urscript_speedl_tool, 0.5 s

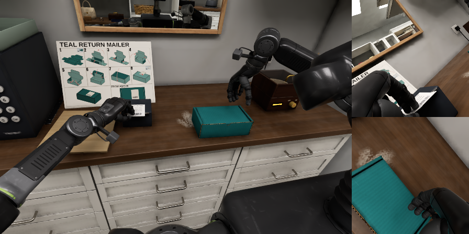R 267 337 609, 16 93 -32, -38 36 85, 72, tips 15 3 124, 21 91 126, 4 90 126, -12 91 122, -27 92 108. L -153 402 568, 30 72 63, -31 69 -65, 4, tips 15 -39 124, 21 -56 126, 4 -59 125, -13 -52 122, -27 -53 110. Base. Camera 485, 3 58 82, 100 -6 0

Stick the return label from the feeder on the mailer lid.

speedl(in_tool([0.000, 0.000, 0.000, 0.00, 0.00, 0.00]), a=5) # right
rq_move(62) # right
set_thumb([0.000, 0.000, 0.000]) # right
set_index([0.000, 0.000, 0.000]) # right
set_middle([0.000, 0.000, 0.000]) # right
set_ring([0.000, 0.000, 0.000]) # right
set_little([0.000, 0.000, 0.000]) # right
speedl(in_tool([0.000, -0.052, -0.074, 0.00, 0.00, 0.00]), a=5) # left
rq_move(255) # left
set_thumb([0.000, -0.004, 0.001]) # left
set_index([0.000, 0.000, 0.000]) # left
set_middle([0.000, -0.001, 0.000]) # left
set_ring([0.000, 0.000, 0.000]) # left
set_little([0.000, 0.000, 0.000]) # left
set_base([0.000, 0.000, 0.000])
